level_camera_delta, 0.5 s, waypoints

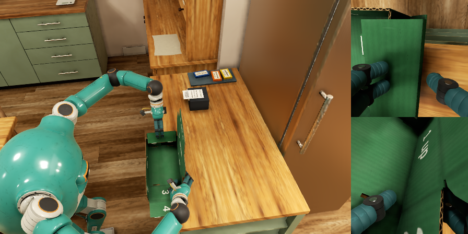R -8 1021 628, 2 46 89, 82 -52 26, 30, tips 0 -23 145, 12 24 147, -12 24 147. L -106 970 865, 4 95 -30, -7 30 95, 41, tips 0 28 146, 12 -31 147, -12 -30 147. Base. Camera 1898, -2 71 71, 100 3 0

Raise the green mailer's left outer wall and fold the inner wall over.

R500511500499500500513t500486503i500498500m500500500 L513505469491501490481t500490498i500510498m500510498 B500500500
